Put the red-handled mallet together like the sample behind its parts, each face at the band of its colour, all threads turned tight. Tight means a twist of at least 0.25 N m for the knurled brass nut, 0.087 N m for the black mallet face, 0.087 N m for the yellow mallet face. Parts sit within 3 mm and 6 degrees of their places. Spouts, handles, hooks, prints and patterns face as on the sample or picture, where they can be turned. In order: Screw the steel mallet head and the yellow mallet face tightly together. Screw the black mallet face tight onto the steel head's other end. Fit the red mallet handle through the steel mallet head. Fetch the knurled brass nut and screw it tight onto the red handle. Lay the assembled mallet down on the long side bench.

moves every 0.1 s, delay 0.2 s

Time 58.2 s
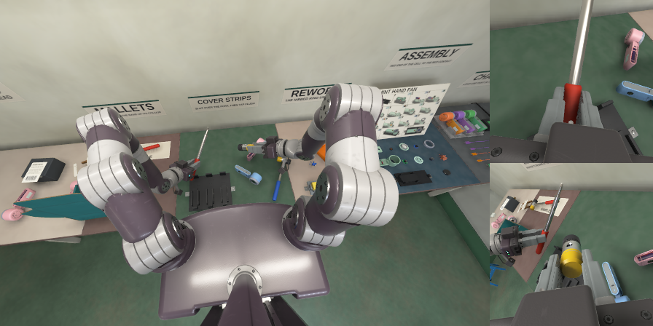C561 R506654354418543538555541573028e551564312 L442688353543551574588493454020e410592320

R506472492516496513500 L536484502518518488500
R506472491515497513500 L543484498516520489500
R505472490515498513500 L547484495514521490500
R505471489516498513500 L550483492513522491500
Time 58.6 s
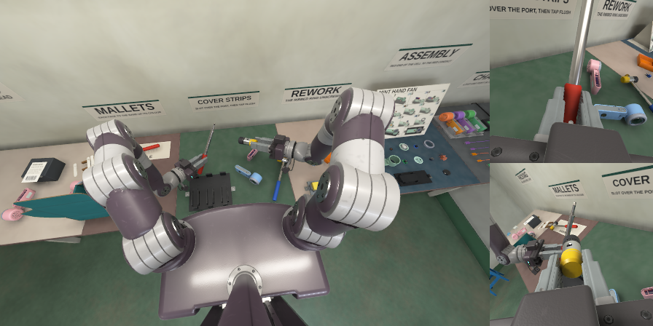C561 R508642351410518539543530585028e556566311 L456681355568521571573493432020e412602323

R506472487516498513500 L550483489513523491500
R506472487515499513500 L550483486512524492500
R506473486514499513500 L548484485512523493500
R506475487513500512500 L543485486511521493500
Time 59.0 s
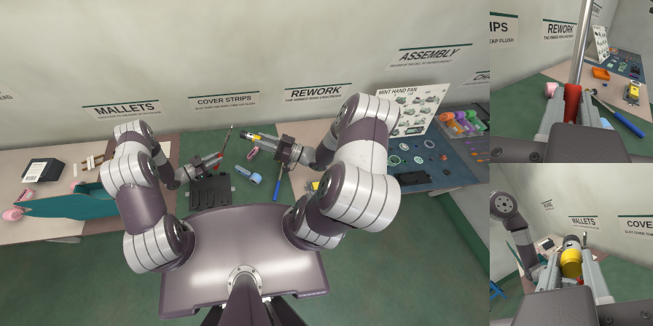C562 R511630346408492539537517591028e559568310 L477674352589500547547500411020e425606330

R505479488511500510500 L535488487509518494500
R503487492507500506500 L520493491506511497500
L506497496
L500498498500501500500
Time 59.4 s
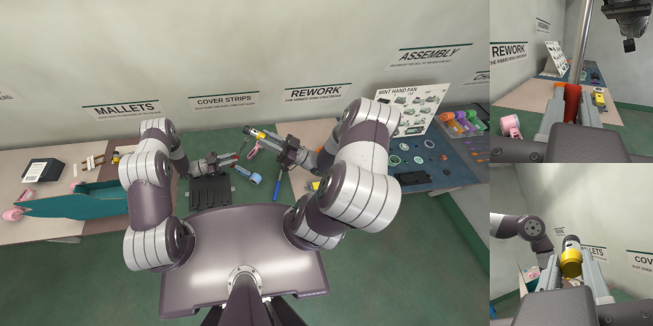C562 R513620341411471535535505593028e560570309 L493669346597487518520511403020e436608333

hold
hold
L500500499
hold
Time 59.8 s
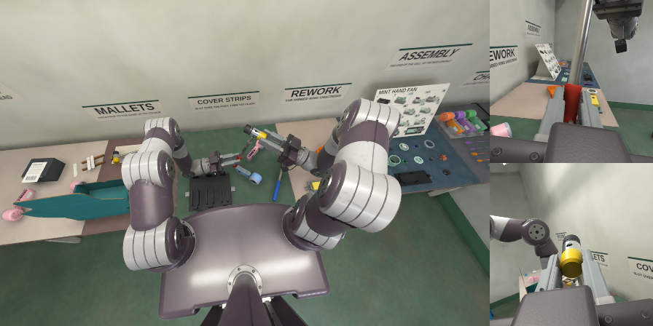C562 R513620341411471535535505593028e560571309 L494668346598487517519511402020e437608333

hold
R499498498
hold
R499499499
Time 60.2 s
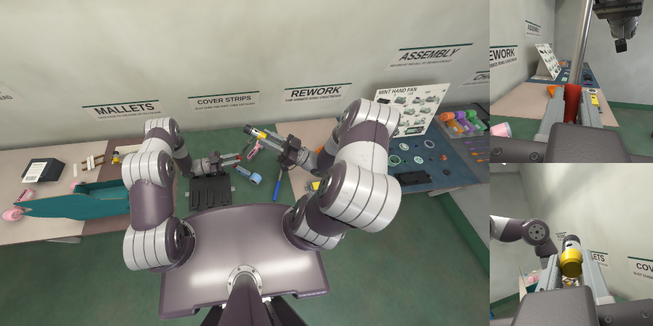C562 R513620341411471535535505593028e560570309 L494669346598487517519511402020e437608333

hold
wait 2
R500500499499499501500
R500502500496498503500
R501503501494498505500
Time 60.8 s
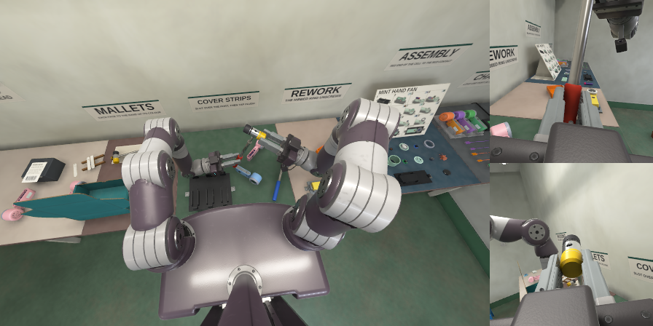C562 R513621341411470535534507594028e560571309 L494668346598487517519511402020e437608333

R501503501494498505500
R501503501494498504500
R500503501496499503500
R499503500
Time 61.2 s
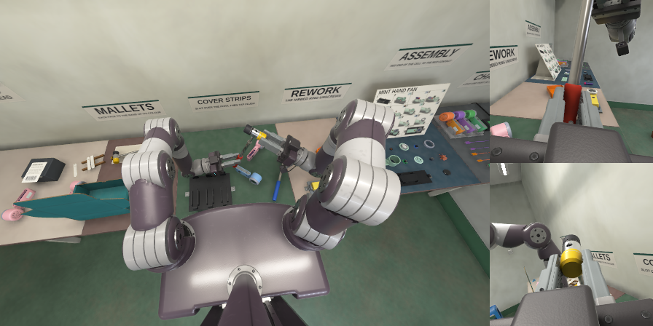C562 R514622342412468535530518594028e561574312 L494669346598487517519511402020e437608333

R498504499
R498504499500500500500
R499504499
R499504499
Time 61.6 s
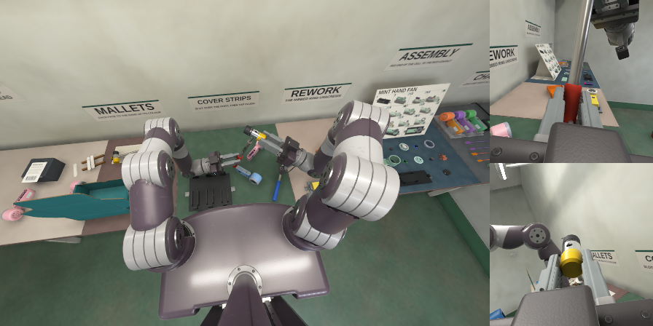C562 R513624343412467535530519593028e561576314 L494669346598487517519511402020e437608333

R499503499
R499502499
R498502498501500499500
R497503498502501497500
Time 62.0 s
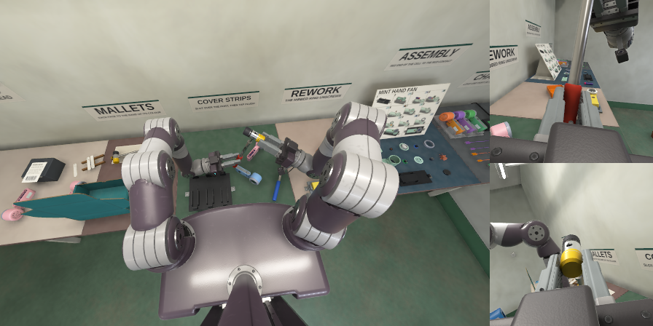C562 R513626343412467535530518594028e561578314 L494669346598487517519511402020e437608333

R497503498502501496500
R497503499501500496500
R498503499501500498500
R498504499
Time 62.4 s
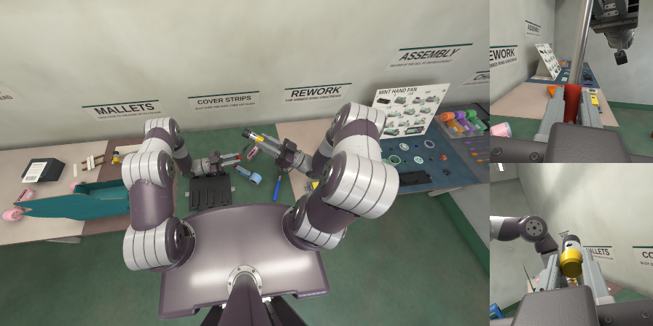C562 R512628343411471535532515594028e561577314 L494669346598487517519511402020e437608333

R498505499
R498505499
R498504498
R498503498
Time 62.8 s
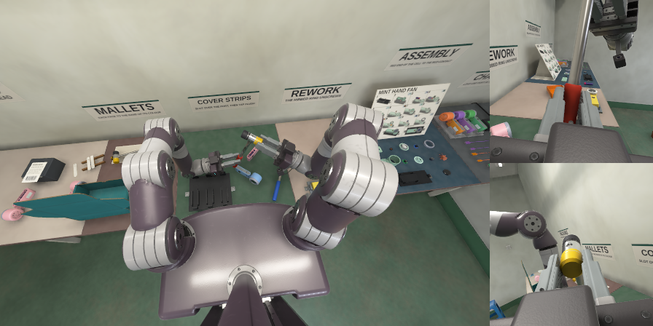C562 R511631343411471535532514594028e560579315 L494669346598487517519511402020e437608333

R498503499
R499502499
R499501499
hold
